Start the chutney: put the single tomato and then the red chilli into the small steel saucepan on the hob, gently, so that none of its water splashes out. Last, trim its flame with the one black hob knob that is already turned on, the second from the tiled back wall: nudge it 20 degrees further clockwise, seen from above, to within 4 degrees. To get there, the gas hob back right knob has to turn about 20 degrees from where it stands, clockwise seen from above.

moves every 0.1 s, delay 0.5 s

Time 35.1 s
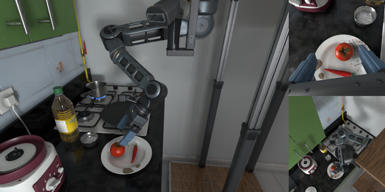C528 R477617379439578486477500597094e466532453

hold
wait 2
R497507502
R492517503500501500497
R488526505500502500500
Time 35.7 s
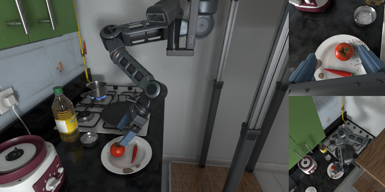C528 R477616379439578486477500597094e466532453

R488530506500502500500e503517505
R490529506500502500500e503515503
R493525504499501500497e503513501
R495521502499501500500
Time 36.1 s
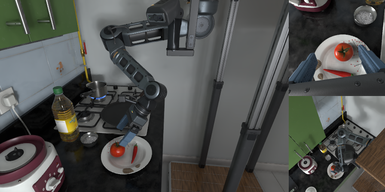C528 R476619379439578486477500597094e466532453

R497519501
R498517501
R499514501
R500508501
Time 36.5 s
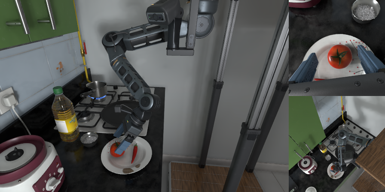C528 R471631381439578488480500598088e467539455

R501501500500500500497
hold
R501499500
hold
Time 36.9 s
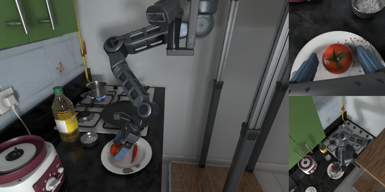C528 R469640382439578488481500598088e469546455

R501498500500500500497
R501498500
R501498500500500500497
hold
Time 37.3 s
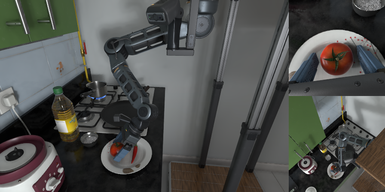C528 R469641382439578488481500598085e469546455

R501498501500500500497
hold
R501498501500500500497
hold
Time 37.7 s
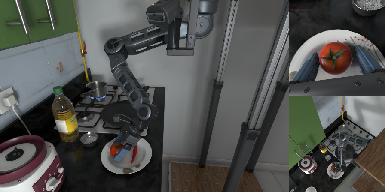C528 R469641382439578488481500598079e469546455

R501498500500500501497
hold
R501499500500500500497
hold
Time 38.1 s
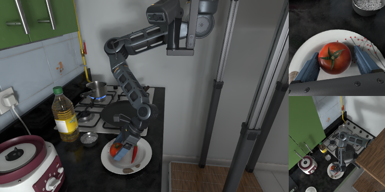C528 R469641382439579488481500598073e469546455

R500498501500500500497
R501498501
R501498501500500500497
hold
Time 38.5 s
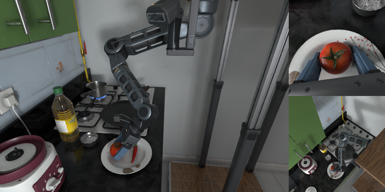C528 R469641382439578488481500598067e469546455

R501498500500500500497
hold
hold
hold
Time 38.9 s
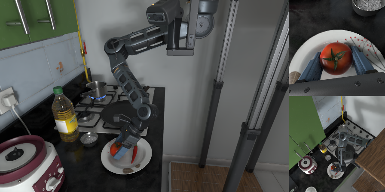C528 R469641382439578488481500598062e469546455

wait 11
R501487501
R500473502e495481504
R496460509501501501500e493471508
R492453516503503501500e493466513
R488453524504505501500e494464520
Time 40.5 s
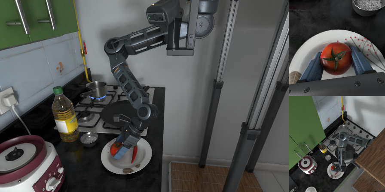C528 R469641382439578488481500598061e469546455

R485455531504505501500e496461525
R483460538504505501500
R482466541503504501500
R481474546502504501500
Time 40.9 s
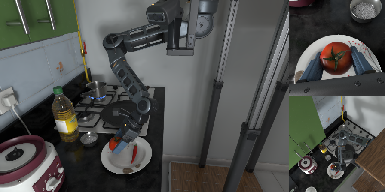C528 R469632383439578489482499598061e467539457

R482480549e510472548
R483486551500502500500e514474549
R484489551499501499500e518474550
R486492552499501499500e522479552
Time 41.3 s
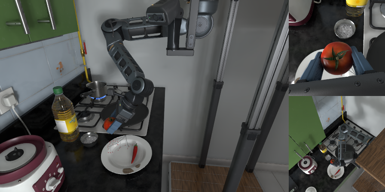C528 R462614395437578497488494599061e465524467

R486491553499502499500e525478550
R487492552499502499500
R486490553500502499500e534490553
R487490553500503499500e537495552
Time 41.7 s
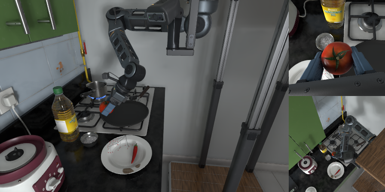C528 R454605418437578501492492599061e471510492

R486490553499504499500e540500549
R485489552499505498500
R485491552500505498500e536494534
R484491551500506498500e534497530
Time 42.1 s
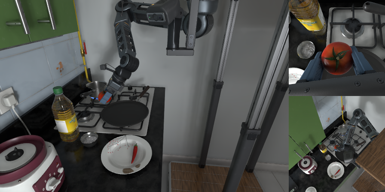C528 R447602440439579501494494600061e483502514

R484494552499507497500e529493522
R482495551498508496500e521486512
R480497552498509496500e520495513
R480500551498511495500e517505513
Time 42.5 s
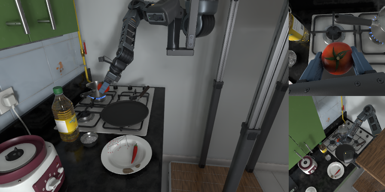C528 R442599460441580504500495600061e496501529

R479504550497512494500
R479507545497512494500
R480508541497512495500
R485508531497509496500
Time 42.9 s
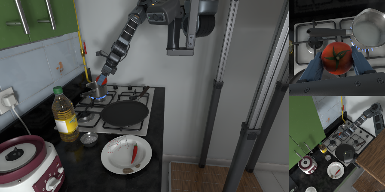C528 R434597484446584509510496599061e510497540

R490505521498506497500
R495501510
R499499503500502500500
hold
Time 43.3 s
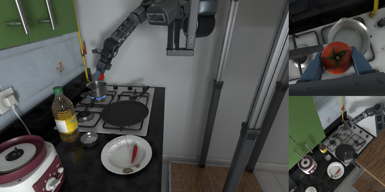C528 R426599502454588513525499597061e512498541

R501498499
hold
hold
R501498498
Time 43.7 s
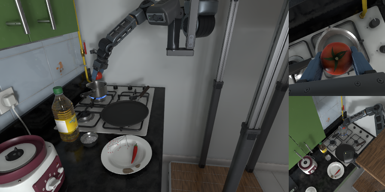C528 R420603512460590514534501594061e511501541

hold
hold
hold
hold
hold
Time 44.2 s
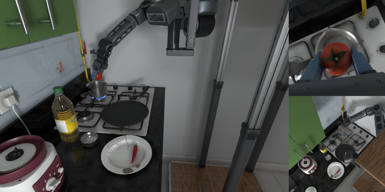C528 R420603512460590514535501594061e511501541

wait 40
R501502499499499496500
R500508499498499492500
R499514500496500487500
R498517500495500485500
R498520499495499486500
R499523499496499489500
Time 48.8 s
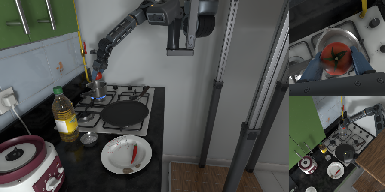C528 R421603512461591514535501594061e510501541

R500523500498500493500
R500521500
R500517500
R500514500
